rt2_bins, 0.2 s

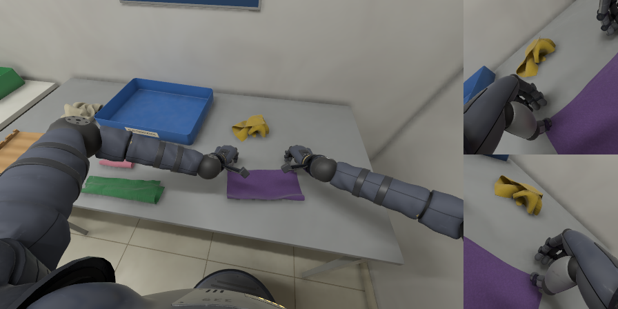R 592 -137 24, 18 10 -98, 95 24 20, 22, tips 15 29 124, 21 65 125, 4 66 125, -13 65 122, -28 68 109. L 549 85 24, 19 -9 -98, -97 14 -20, 22, tips 15 -28 124, 21 -66 125, 4 -66 125, -12 -66 122, -27 -68 109. Base. Head 10 52. Camera 124 13 641, 60 11 -79, 17 -98 0

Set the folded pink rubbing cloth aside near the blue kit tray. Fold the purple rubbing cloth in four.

0 131 129 136 126 130 132 190 128 126 128 128 130 128 128 129 128 128 130 128 128 130 128 131 129 135 128 131 128 197 128 128 128 128 128 128 128 128 128 128 128 128 128 128 128 128 128 128 128 128
